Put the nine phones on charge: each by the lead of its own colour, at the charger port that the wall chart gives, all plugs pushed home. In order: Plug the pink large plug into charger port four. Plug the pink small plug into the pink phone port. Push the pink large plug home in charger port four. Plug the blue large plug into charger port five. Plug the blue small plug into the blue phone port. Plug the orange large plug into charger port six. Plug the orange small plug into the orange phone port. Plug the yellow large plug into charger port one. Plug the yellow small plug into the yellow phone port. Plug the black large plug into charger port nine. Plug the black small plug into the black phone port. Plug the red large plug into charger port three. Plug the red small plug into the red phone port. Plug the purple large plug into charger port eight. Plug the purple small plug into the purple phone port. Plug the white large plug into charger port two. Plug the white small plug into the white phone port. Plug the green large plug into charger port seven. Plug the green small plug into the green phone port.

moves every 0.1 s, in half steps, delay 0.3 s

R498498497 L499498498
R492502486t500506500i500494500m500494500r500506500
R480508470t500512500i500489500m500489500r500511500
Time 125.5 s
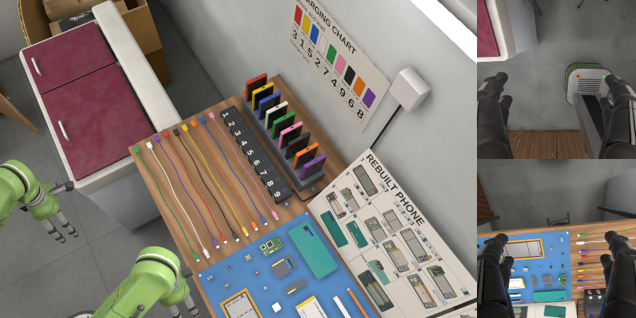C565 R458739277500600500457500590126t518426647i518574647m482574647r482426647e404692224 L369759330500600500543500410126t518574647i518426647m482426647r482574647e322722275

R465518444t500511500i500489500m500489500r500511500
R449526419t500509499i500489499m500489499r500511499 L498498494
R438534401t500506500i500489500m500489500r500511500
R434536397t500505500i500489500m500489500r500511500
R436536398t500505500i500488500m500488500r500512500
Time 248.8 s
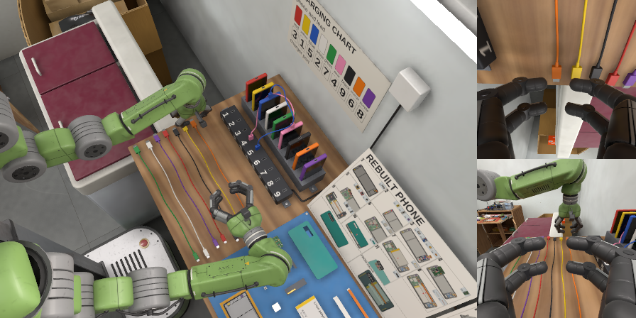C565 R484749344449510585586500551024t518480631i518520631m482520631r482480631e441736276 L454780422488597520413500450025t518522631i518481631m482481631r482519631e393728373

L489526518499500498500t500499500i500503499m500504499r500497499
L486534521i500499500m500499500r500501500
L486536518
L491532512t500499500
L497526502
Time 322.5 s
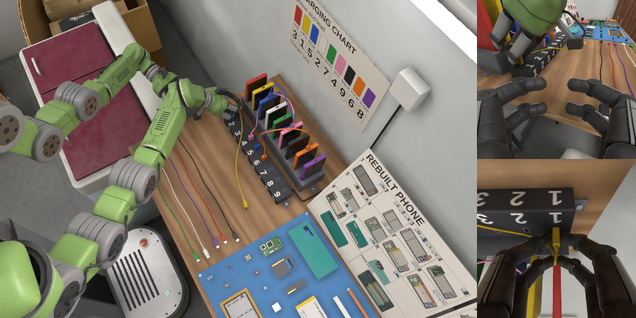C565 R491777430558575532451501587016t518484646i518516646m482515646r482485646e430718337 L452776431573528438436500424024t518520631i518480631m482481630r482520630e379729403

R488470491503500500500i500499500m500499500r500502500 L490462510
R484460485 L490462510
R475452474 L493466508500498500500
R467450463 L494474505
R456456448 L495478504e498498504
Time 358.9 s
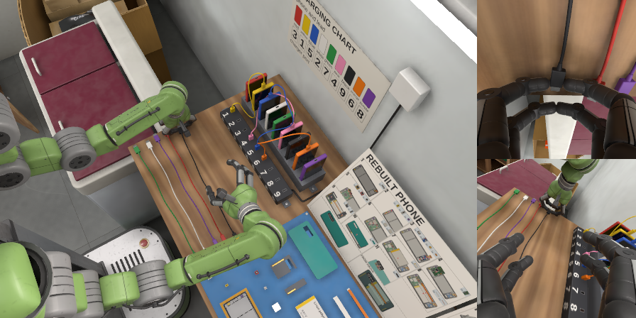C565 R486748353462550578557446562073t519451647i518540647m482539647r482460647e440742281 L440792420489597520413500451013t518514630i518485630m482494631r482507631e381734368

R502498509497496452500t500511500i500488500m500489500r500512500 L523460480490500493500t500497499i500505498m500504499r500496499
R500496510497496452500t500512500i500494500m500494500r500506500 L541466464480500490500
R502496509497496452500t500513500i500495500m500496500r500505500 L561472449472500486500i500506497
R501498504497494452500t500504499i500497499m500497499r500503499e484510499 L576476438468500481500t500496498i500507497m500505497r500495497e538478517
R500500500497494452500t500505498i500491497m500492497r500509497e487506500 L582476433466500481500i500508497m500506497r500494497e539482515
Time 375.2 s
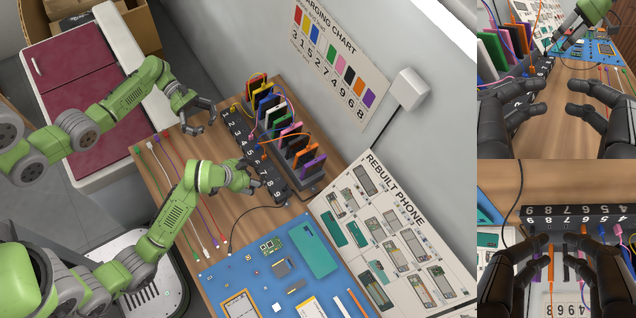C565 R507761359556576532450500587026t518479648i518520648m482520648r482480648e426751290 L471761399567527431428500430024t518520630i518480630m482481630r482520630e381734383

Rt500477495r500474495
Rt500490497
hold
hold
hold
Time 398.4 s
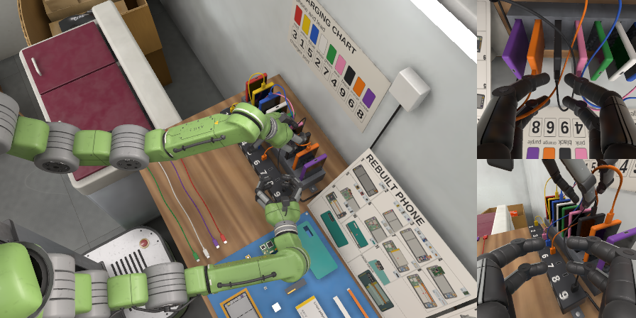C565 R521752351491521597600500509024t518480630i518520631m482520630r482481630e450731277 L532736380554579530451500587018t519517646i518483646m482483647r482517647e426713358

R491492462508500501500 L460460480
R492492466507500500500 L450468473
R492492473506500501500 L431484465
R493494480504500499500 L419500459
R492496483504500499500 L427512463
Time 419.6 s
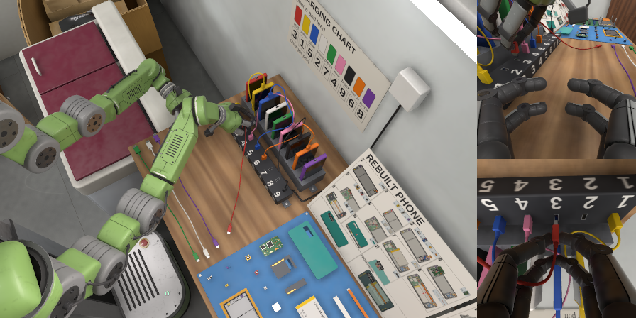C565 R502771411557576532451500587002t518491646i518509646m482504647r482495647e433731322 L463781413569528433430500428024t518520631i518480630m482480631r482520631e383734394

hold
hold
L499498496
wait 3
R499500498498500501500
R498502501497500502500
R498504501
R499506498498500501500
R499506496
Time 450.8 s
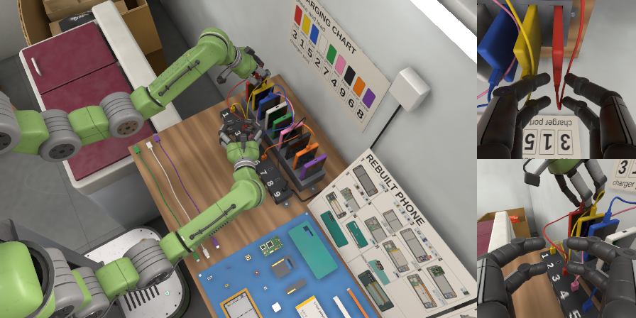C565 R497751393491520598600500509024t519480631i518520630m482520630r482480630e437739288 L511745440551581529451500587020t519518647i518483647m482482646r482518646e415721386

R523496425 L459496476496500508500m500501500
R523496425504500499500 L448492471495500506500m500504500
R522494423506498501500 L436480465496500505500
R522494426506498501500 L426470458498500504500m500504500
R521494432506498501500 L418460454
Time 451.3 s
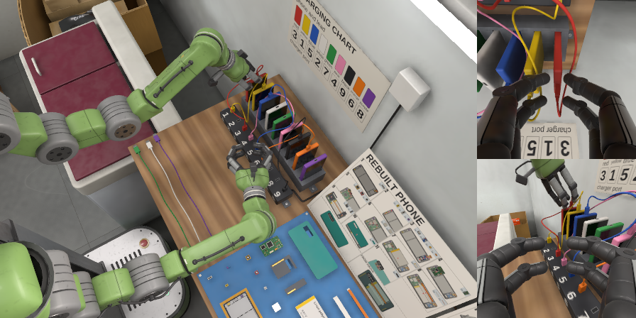C565 R504750371491515598600500509024t519480631i518520630m482520630r482480630e437740281 L500745434545586525451500587017t519516647i518483647m482480647r482517647e411724384

R519496438 L418456454
R514496452503500500500 L432464463
R509498466 L454476475
R505500484 L476488488
hold
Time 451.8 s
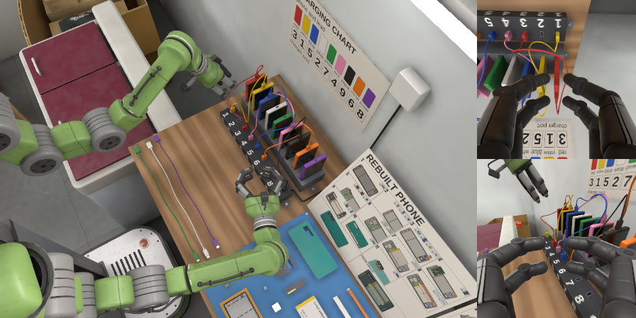C565 R509749354490511599599500510024t519480631i518520630m482520630r482480630e440740276 L480735423544586525451500587017t519516647i518483647m482484647r482517647e399728377

hold
R497498500 L498500501498500501500
L497498500
hold
hold
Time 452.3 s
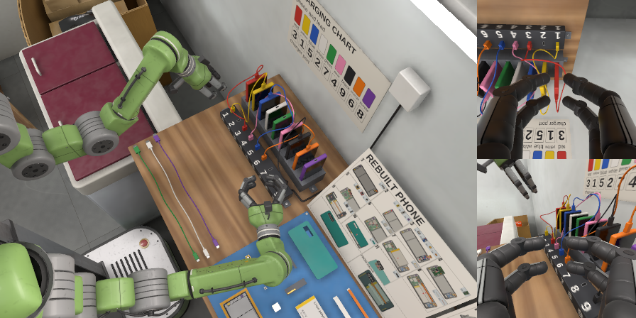C565 R510749352490511599599500510024t519480631i518520630m482520630r482480630e440740276 L478734421543587524451500587017t519516647i518483647m482484647r482517647e398727377

hold
hold
R498498501
hold
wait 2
R497500500 Lt500503501i500497501m500497501r500502501
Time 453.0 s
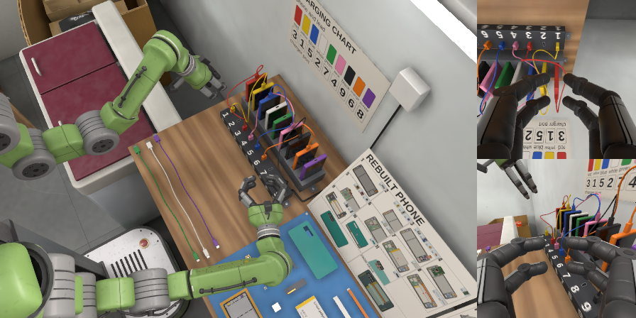C565 R510748352490511599599500510024t519480631i518520630m482520630r482480630e440740276 L478734421543587524451500587017t519516647i518483647m482484647r482517647e398727377

Lt500517504i500484504m500483504r500516504
Lt500537505i500463505m500463505r500537505
R497498500 Lt500548500i500451500m500451500r500549500
Lt500540496i500457496m500458496r500543496
Lt500523495m500474494
Lt500510497
hold
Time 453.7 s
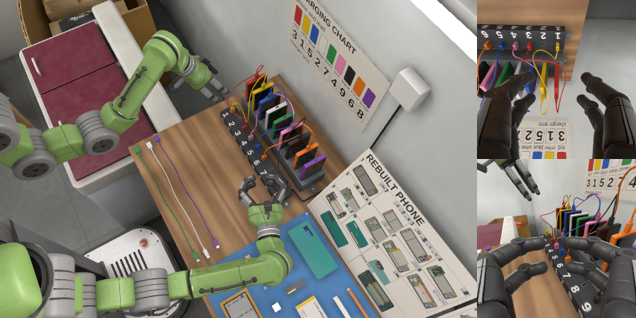C565 R510749352490511599599500510024t519480631i518520630m482520630r482480630e440740276 L478734421543587524451500587111t519564650i518437650m482437650r482563650e398727377

Lr500501499
hold
R492498496502496499500 L490502497500494500500t500489500i500505500m500506500r500494500
R481498494502492499500 L477510492498484501500t500487500i500511500m500511500r500489500
R460498487500482500500 L459522486496470501500t500489500i500511500m500512500r500489500
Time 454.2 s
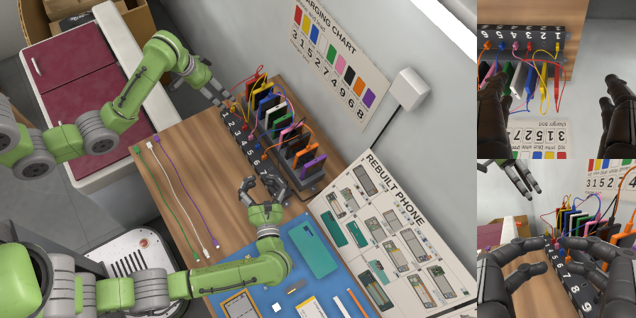C565 R510749352490511599599500510024t519480631i518520630m482520630r482480630e440740276 L478734421543587524451500587126t519574647i518426647m482426647r482574647e398727377

R436498478500468500500 L440534480491454502500t500493499i500510499m500511499r500490499
R421498472500460500500 L428542477490442503500t500494499i500510499m500511499r500490499
R415500471500456500500 L422550476491436504500t500495500i500510500m500511500r500489500
R426500475500460500500 L423556478491436504500t500495500i500511500m500513500r500488500e457522470
R445500484500470500500 L426562481490436503500t500494500i500512499m500513496r500488498
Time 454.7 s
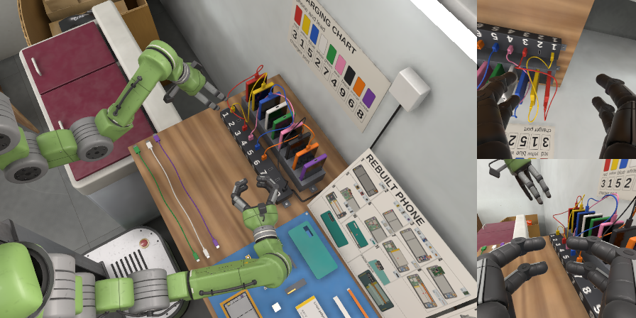C565 R499749349473510596596499527024t519480631i518520630m482520630r482480630e440739275 L468740419534589531429503571103t519559647i518440647m482441647r482560647e389731370

R467500490498480501500 L427564483488436504500t500493500i500511496m500512493r500488494
L426566481488436504500t500492500i500512490m500513486r500488488
R494498499 L426566481490436503500t500492498i500513485m500512487r500487486
L427570480490436503500t500491495i500511488m500511492r500489490
L427574483489438506500t500491491i500510493m500510497r500489495
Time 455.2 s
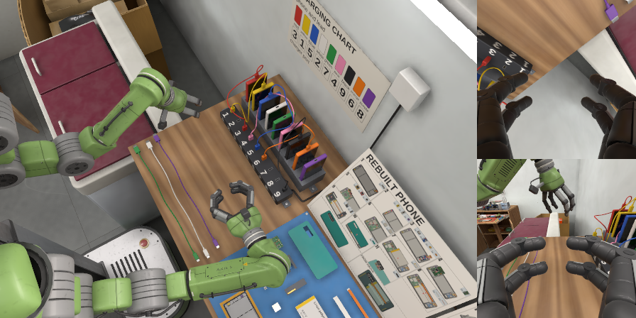C565 R485749344450511586586500551024t519480631i518520630m482520630r482480630e440737276 L445758413509593536401505512073t519549646i518459643m482463639r482539641e376735363

L430574483491442504500t500490488i500510498m500510499r500490498
L441564485492450503500t500489489i500511499m500506499r500494499
L456546488494464502500t500490493i500505500m500506500r500495500
L472526493496478501500t500492497i500505500r500496500
L488510497t500493499r500496500
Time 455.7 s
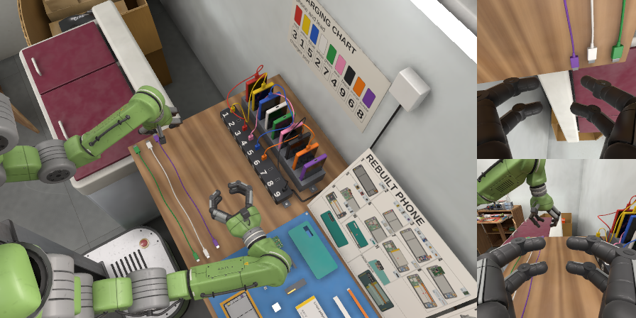C565 R484749344449511585586500551024t519480631i518520630m482520630r482480630e440737276 L428775408490595528407502463044t519535636i518475631m482477631r482524631e366736359

Lt500494500m500501500
Lt500495500
Lt500495500
L494506505t500498499i500504498m500504498r500496498
L489518516t500499500i500500499m500500499r500500501
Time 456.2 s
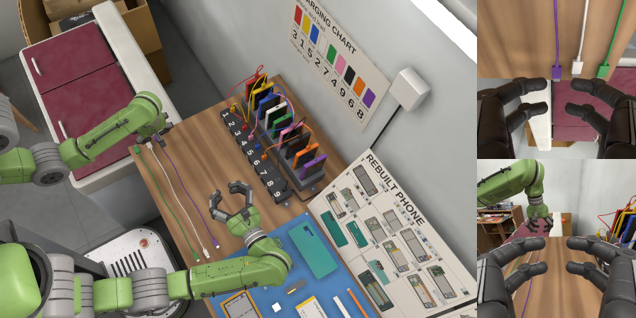C565 R484749344449511585586500551024t519480631i518520630m482520630r482480630e440737276 L423780407486596524413500450025t519522631i518481631m482481631r482519631e364736358

L485530524500498500500t500499500i500499500r500501500
L485536524i500498501m500498501r500502501
L489534516
L495528506
L500520503
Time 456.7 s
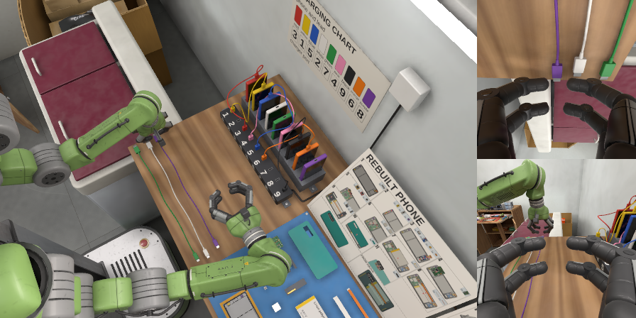C565 R484749344449511585586500551024t519480631i518520630m482520630r482480630e440737276 L421785410486596524414500449021t519519631i518482630m482482630r482518631e364739358

L502512503
L508506504
L512502506
L516502508
L518500511
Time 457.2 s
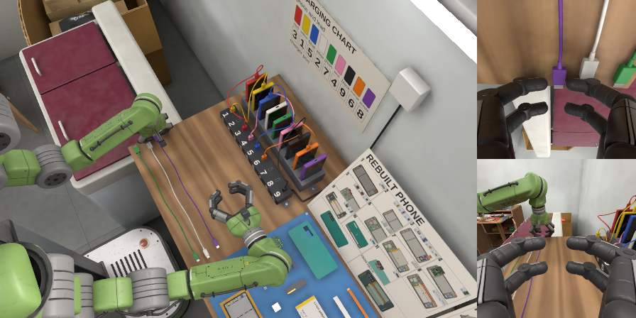C565 R484749344449511585586500551024t519480631i518520630m482520630r482480630e440737276 L421791413486596524414500449021t519518630i518481630m482481631r482518631e364741359

L514500509
L505502504
L500504500
hold
hold
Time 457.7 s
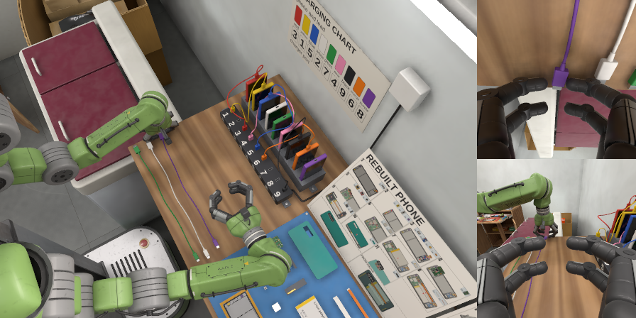C565 R484749344449511585586500551024t519480631i518520630m482520630r482480630e440737276 L425792415486596524414500449021t519518631i518481630m482481631r482518631e368741361

hold
hold
Rt500498502i500502502m500502502r500498502
Rt500487511i500513511m500513511r500487511 Lt500501501
Rt500471516i500533517m500533517r500467517
Rt500455513i500542514m500542514r500458514 Lt499501501i500500501
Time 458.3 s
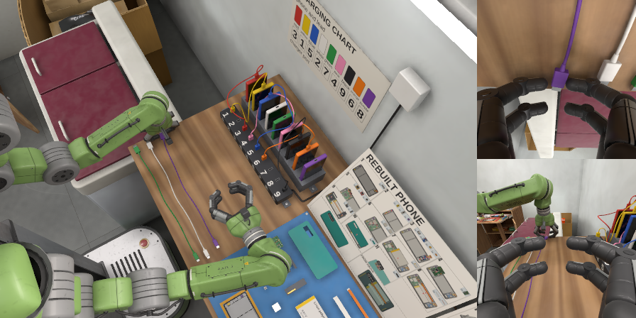C565 R484749344449511585586500551025t519479631i518520631m482520631r482480631e440737276 L425792415486596524414500449020t519518630i518482630m482481631r482518631e368741361

Rt500461505i500537506m500537506r500463506
Rt500474500i500526500m500526500r500475500
Rr500487498
Ri500506499
hold
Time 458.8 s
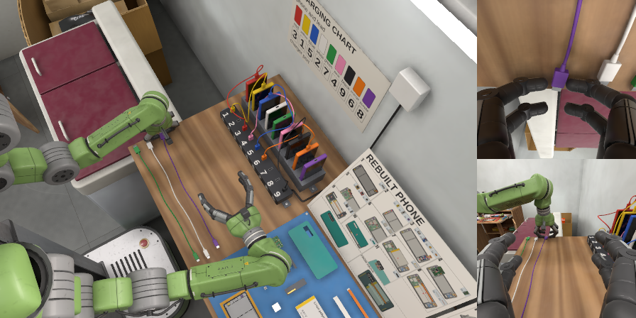C565 R484749344449511585586500551123t519429647i518568648m482568648r482432648e440737276 L425792415486596524414500449020t518518631i518482631m482481631r482518631e368741361

R497498502501498494500t500507500i500494500m500494500r500505500 Lt501495500i500505500m500505500r500495500
R496496508500496487500t500512500i500489500m500488500r500511500
R495496514499494478500t500511499i500489500r500512500 Li500505500m500505500r500495500
R496496518497494470500t500509499i500490499m500490499r500511499 Lt500502500i500499500m500505500r500495500
R499496518497494462500t500506499i500489499m500490499r500511499 Li500499500m500505500r500495500
R499494518497494457500t500505500i500489500m500489500r500512500 Lm500505500r500495500
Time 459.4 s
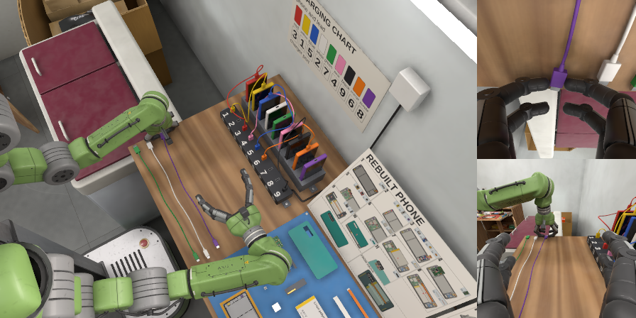C565 R484748345448514584585495553115t519435647i518566647m482566647r482434647e441737277 L425792415486596524414500449014t519515631i518485631m482485631r482515631e368741361

R499496518496494455500t500505500i500488500m500489500r500513500 Lm500505500r500495500
R499496518497494452500t500506500i500487500m500488500r500513500 Lm500505500r500495500
R500494517495494451500t500508500i500488500m500489500r500512500 Lt500499500i500501500m500501499r500499499
R500494517495494451500t500509500i500488500m500488500r500512500 Lt500495499i500505498m500505497r500496497
R500496517497494452500t500509500i500488500m500488500r500512500 L497496500t500492497i500510496m500509494r500492494
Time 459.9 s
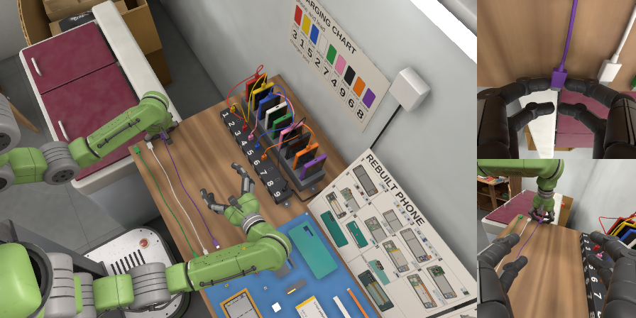C565 R484748350452535581574466558089t519445647i518549647m482550647r482452646e440737279 L425792415486596524414500449016t518516630i518485630m482492631r482508631e368741361

R499496516497494452500t500509500i500488500m500488500r500512500 L497486500t500492496i500512494m500511493r500489493
R499496516497494452500t500509500i500488500m500488500r500512500 L500472500t500494497i500510495m500508495r500492495
R498494514497494452500t500511500i500488500m500488500r500512500 L505460496499500498500t500496499i500507498m500505498r500495498
R500494510497496452500t500512500i500493500m500489500r500505500 L522458489492500496500t500497499i500506498m500504498
R498496507495496451500t500512500i500495500m500495500r500505500 L546464478483500490500r500496498
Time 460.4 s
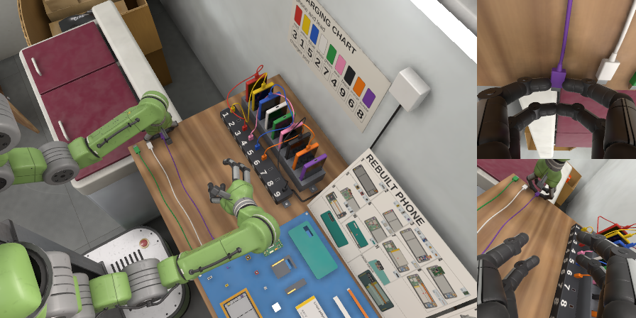C565 R485748355471558576546438564055t519459647i518530647m482531647r482471646e436739281 L425789415486596524414500449011t518514630i518486630m482494629r482506629e368740361

R498498504495494451500t500512500i500496500m500496500 L573470467476500485500r500495498
R498498501497494452500t500501499i500496499m500496499r500503499 L591476458470500483500
R497498500497494452500t500504498i500489497m500489497r500510497 L602478456466502481500t500496498i500508496m500506497r500494497
R496498498497494452500t500504500i500499500m500499500r500501500 L603478454467502480500t500495497i500509495m500507496r500493496
R495498496495494451500t500504500i500497499m500497499r500503500 L601480451466500478500t500494497i500510495m500508495r500492495
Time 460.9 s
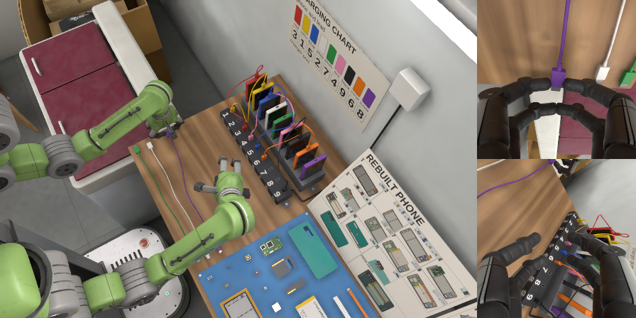C565 R486748357493568573515428568029t519476647i518521647m482522647r482479646e429743280 L437781409494599511414500449012t518514630i518486631m482494630r482506630e377733366

R493498498494494452500t500507499i500493498m500492498r500507498 L600480450463500478500t500493496i500511494m500509494r500491494
R494500502496494455500t500501501i500503501m500503501r500497501 L596478445463500478500i500512494m500510494r500490494
R499504506497494460500t500502500i500499500m500499500r500501500 L586478435462500476500t500493496
R502508506497496467500t500499501i500507502m500507502r500493502 L579478425461500475500
R502510506498498474500r500496501 L573478420461500475500
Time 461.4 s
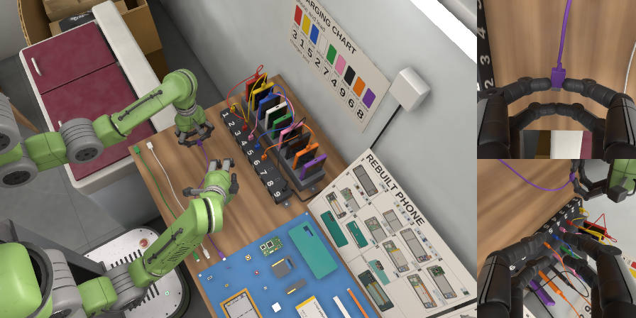C565 R486748357520568571479432571016t519481645i518513644m482513645r482487645e419749277 L465776396511597479413499450011t518514630i518486630m482494630r482506630e392725373

R502512506498498481500 L561482429466500478500
R502512503500498490500 L543488445474500482500
R503510500501500494500m500501500 L525492466483500488500
L510496487
R498500501 L500498497t500494497i500510494m500508495r500491495
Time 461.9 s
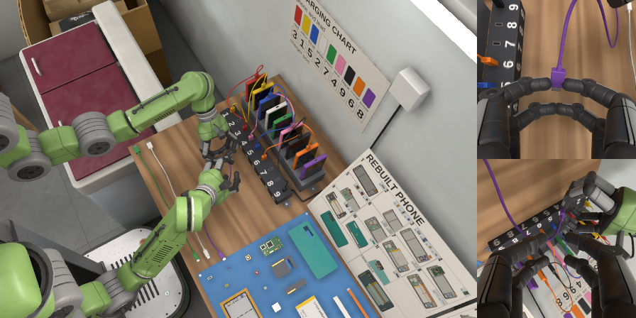C565 R487750359534563570461442571023t519480646i518519646m482519647r482481646e415752275 L485771376528582450413499451011t518514630i518486630m482494630r482506630e398725374

Lt500496498i500507496m500505497r500495497
Lt500497499i500506497m500504498r500496498
hold
R498504504500502500500
R498510511501506494500
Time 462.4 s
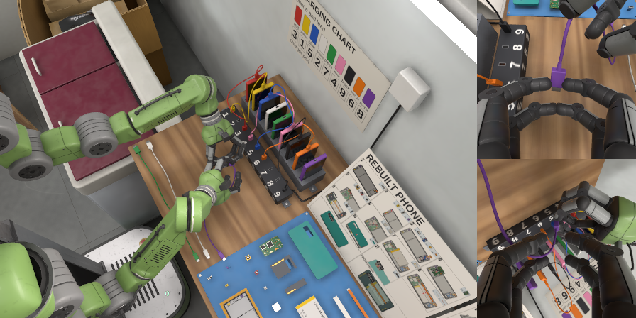C565 R488751359535562570460442571023t519480646i518520646m482520647r482480646e414753275 L487770373531578446413500451011t518514630i518486630m482494630r482506630e398725374

R501518522501510492500
R506524528500508493500
R510524527499506496500
R512522523
R512516519e505498506 Le504518502
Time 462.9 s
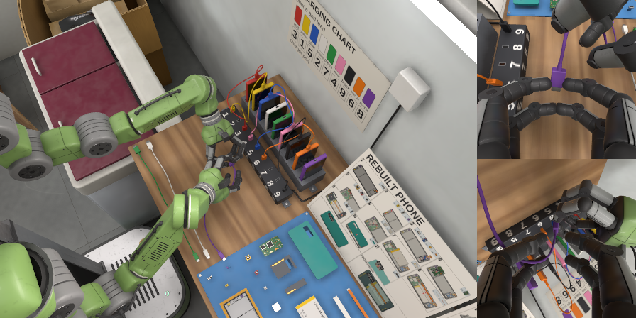C565 R489755363541561568461444573023t519480646i518520646m482520647r482480646e413754275 L487770373531578446413500451012t518514631i518486631m482494630r482506630e398725374

R507512512
R503506508
hold
hold
hold
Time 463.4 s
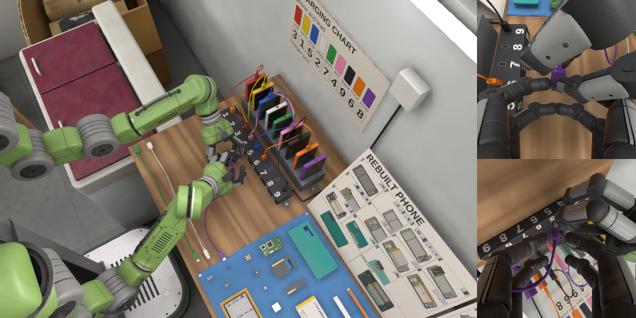C565 R492759368542561567462444574023t519480646i518520646m482520647r482480646e415753277 L487770373531578446413500451012t518514631i518486631m482494630r482506630e398728374

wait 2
Rt500502500i500498500m500497500r500502500
Rt500504500i500496500m500495500r500504500
Rt500504500
Rt500504500i500496500m500495500r500504500
Rt500504500i500496500m500495500r500504500
Rt500504500i500496500m500495500r500504500
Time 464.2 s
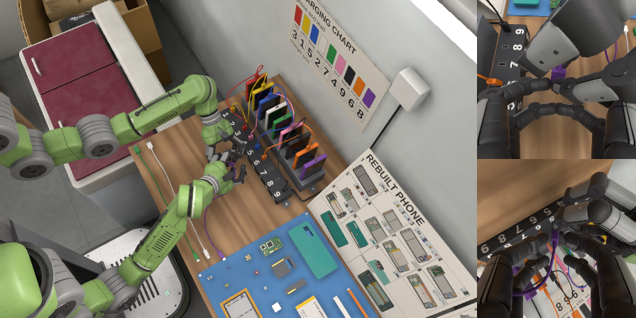C565 R492760368542560568462444574017t519484646i518517646m482516647r482483646e415753277 L487770373531578446413500451012t518514631i518486631m482494630r482506630e398728374

Rt500504500i500496500m500495500r500505500
Rt500504500i500495500m500495500r500505500
Rt500499500m500495500r500505500
Ri500501500m500495500r500505500
Ri500501500m500495500r500505500
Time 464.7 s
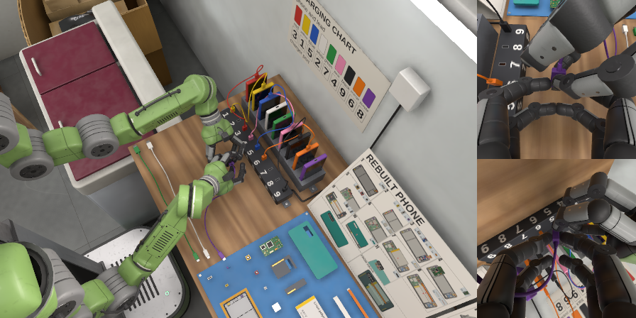C565 R492760368542561567462444574007t519489647i518512647m482509647r482489646e415753277 L487770373531578446413500451012t518514631i518486631m482494630r482506630e398728374

Rm500494500r500505500
Rr500506500
Rm500494499r500507499
Rt500506498i500490496m500488494r500512494
Rt500519491i500473486m500471481r500528482
Rt500528484i500461474m500458467r500541468
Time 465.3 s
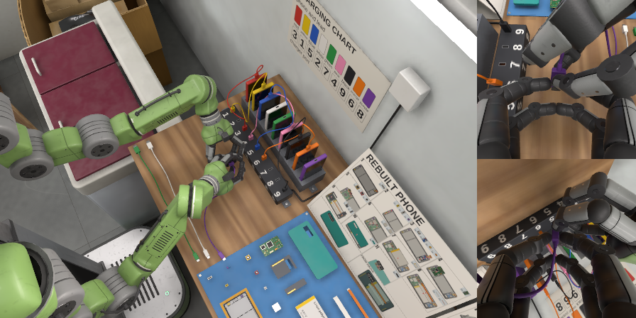C565 R492760368542560568462444574007t519488646i518511646m482505649r482494648e415753277 L487770373531578446413500451012t518514631i518486631m482494630r482506630e398728374

Rt500530481i500460470m500456463r500544464
Rr500543466
hold
Rm500457464
Rt500528482
hold
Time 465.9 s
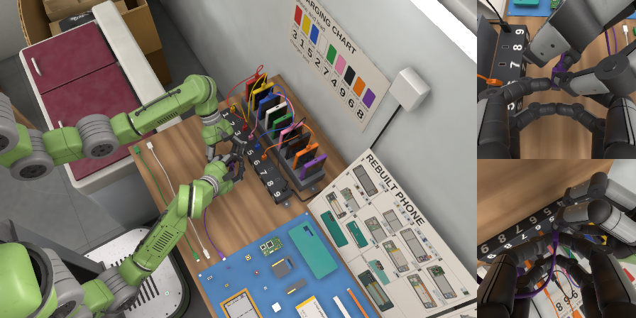C565 R492760368542560568462444574002t519490645i518508645m482504647r482495647e415753277 L487770373531578446413500451012t518514631i518486631m482494630r482506630e398728374

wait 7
Lt500498499i500503499m500502499r500498499
Lt500501500i500501500m500501500r500499500
Li500499500m500499500r500501500
Lt500502500i500498500m500498500r500502500
Lt500502500i500497500m500498500r500502500
Lt500503500i500497500m500497500r500503500
Lt500506500i500493500m500489500r500511500
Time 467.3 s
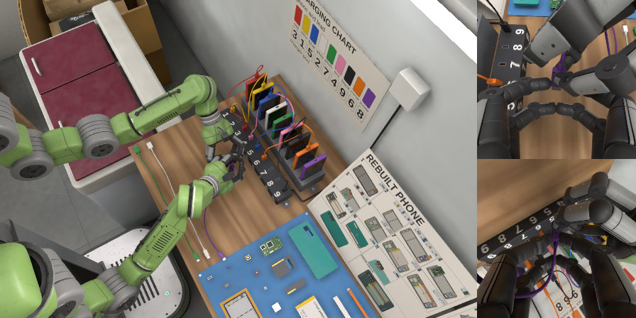C565 R492760368542560568462444574002t519490645i518508645m482504647r482495647e415753277 L487770373531578446413500451015t518516631i518485631m482492630r482508630e398728374

Lt500503500i500496500m500489500r500511500
Li500498499
hold
Li500501500
hold
hold
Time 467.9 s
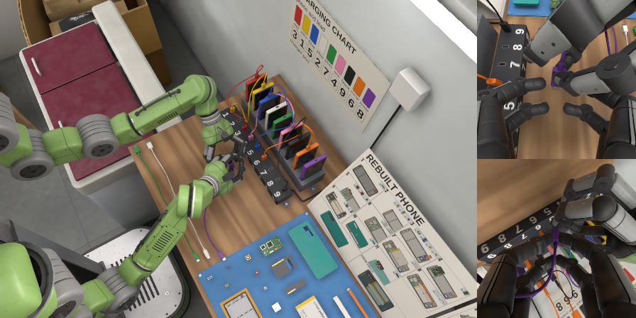C565 R492760368542560568462444574002t519490645i518508645m482504647r482495647e415753277 L487770373531578446413500451024t518520631i518480630m482481630r482519630e398728374

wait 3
L497498502
L495496506
L490492513
L486488521
R505500496496500498500 L487490520498498497500
R516504495489498496500 L491498512492494493500
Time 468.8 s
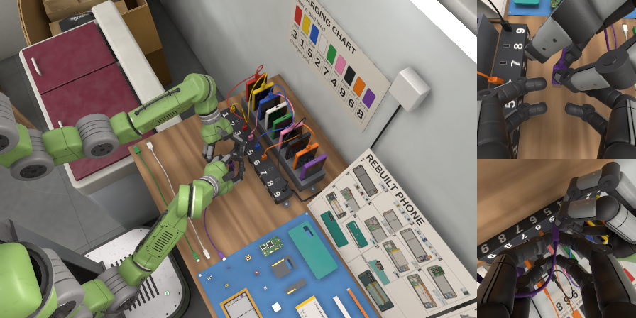C565 R492760368542560568462444574002t519490645i518508645m482504647r482495647e415753277 L486769375531578446413500451024t518520631i518480631m482480630r482519630e398727375

R536508491478498491500 L495508496486490488500
R555516486466496485500 L499516486481486484500
R567518482458496481500 L503522478478482481500
R571518481456496481500 L504524475478482481500
R570518483457498483500 L502524473478482481500
